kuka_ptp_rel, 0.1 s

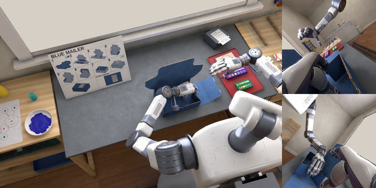R joints 37 50 -44 74 142 -81 -96, 495 -213 177, -6 69 -72, -6 72 69, 96, tips 15 -12 123, 21 106 124, 4 105 125, -12 104 122, -27 99 105. L joints 26 17 -48 82 90 -47 -69, 473 -88 45, 4 -51 -86, -8 85 -51, 51, tips 15 12 123, 21 -54 126, 4 -54 125, -12 -55 122, -28 -49 110. Torso joints 752. Base. Camera -97 369 1349, 44 -11 -89, -24 -97 0

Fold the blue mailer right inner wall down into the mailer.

R: PTP_REL {A1 0.01, A2 -0.08, A3 0.07, A4 -0.75, A5 -0.01, A6 -0.58, A7 -0.38}
R: GRIP(88.8)
R: SET_thumb({thumb_x 0.1, thumb_y 13.6, thumb_z 1.2})
R: SET_index({index_x -0.2, index_y -13.4, index_z 1.1})
R: SET_middle({middle_x 0.0, middle_y -12.5, middle_z 0.0})
R: SET_ring({ring_x 0.1, ring_y -10.3, ring_z -0.8})
R: SET_little({little_x 0.1, little_y -14.5, little_z 6.5})
L: GRIP(48.3)
